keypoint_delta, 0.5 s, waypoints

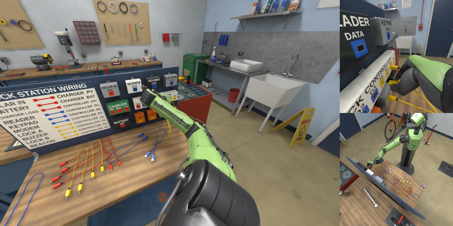R -47 391 655, -17 78 60, 91 -11 40, 2, tips 16 35 124, 16 58 125, 7 46 62, -10 43 56. Base. Head -60 36. Camera 607, 0 58 81, 100 0 0

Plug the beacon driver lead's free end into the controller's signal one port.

R498499509500500500492502496t501520493i504479491m500500500r500500500 B500500500
